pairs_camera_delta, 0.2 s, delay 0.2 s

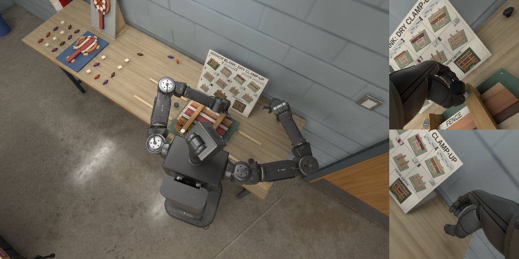R 439 -120 1274, 0 40 92, 34 -86 38, 27, tips 12 20 104, 20 59 105, 5 59 105, -8 34 56, -18 33 50. L 193 -128 1397, 1 41 91, -57 75 -33, 29, tips 14 -19 105, 20 -61 105, 5 -60 105, -9 -36 47, -18 -35 42. Base. Camera 1355, 0 -39 -92

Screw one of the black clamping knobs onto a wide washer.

R: position x=+0 y=+0 z=+0 rotation rx=+0.1 ry=+0.0 rz=+0.0 grip=-1 thumb thumb_x=+0 thumb_y=+0 thumb_z=+0 ring ring_x=+0 ring_y=+0 ring_z=+0 little little_x=+0 little_y=+0 little_z=+0 | L: position x=+0 y=+2 z=+5 rotation rx=+0.1 ry=+0.2 rz=-0.1 grip=-15 thumb thumb_x=+1 thumb_y=-15 thumb_z=-3 index index_x=-1 index_y=+8 index_z=-1 middle middle_x=+0 middle_y=+7 middle_z=-2 ring ring_x=+0 ring_y=+0 ring_z=+0 little little_x=+1 little_y=+1 little_z=+1 | base forward=+0 left=+0 turn_left=+0.0
